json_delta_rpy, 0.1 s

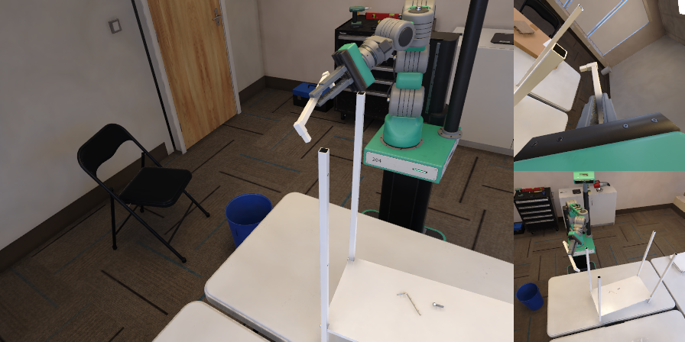R 648 -62 651, 85 -39 -36, 16 -46 87, 14. Camera 1398 333 1050, -63 -52 -58, -57 82 -11

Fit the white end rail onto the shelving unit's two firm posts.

{"arm": {"position": {"x": 6.6, "y": 10.2, "z": 20.9}, "rotation": {"roll": -2.5, "pitch": -0.8, "yaw": 0.1}, "grip": 0.00}}
